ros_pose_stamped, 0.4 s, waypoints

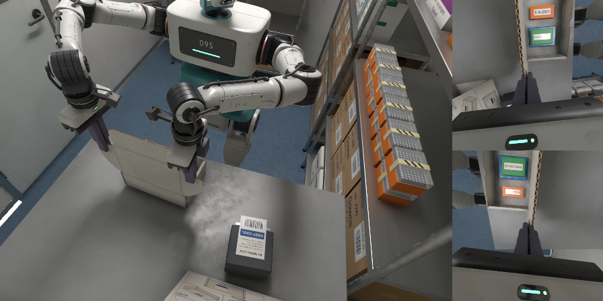R 556 -129 192, -2 0 -100, 100 -6 -2, 2. L 553 138 192, -2 0 -100, -100 -9 2, 2. Base. Camera 906 330 786, -62 -18 -77, -36 93 7
right_pose: {position: {x: 0.5558, y: -0.1293, z: 0.1920}, orientation: {x: -0.728, y: -0.685, z: 0.006, w: 0.006}}
right_gripper: {position: 0.0021}
left_pose: {position: {x: 0.5534, y: 0.1383, z: 0.1924}, orientation: {x: 0.738, y: -0.675, z: -0.008, w: 0.007}}
left_gripper: {position: 0.0021}
base: {forward: 0.0000, left: 0.0000, turn_left: 0.000}

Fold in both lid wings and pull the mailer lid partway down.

right_pose: {position: {x: 0.5421, y: -0.1250, z: 0.1891}, orientation: {x: -0.857, y: -0.515, z: 0.010, w: 0.004}}
right_gripper: {position: 0.0000}
left_pose: {position: {x: 0.5396, y: 0.1338, z: 0.1895}, orientation: {x: 0.865, y: -0.502, z: -0.007, w: 0.003}}
left_gripper: {position: 0.0000}
base: {forward: -0.0001, left: 0.0000, turn_left: 0.000}
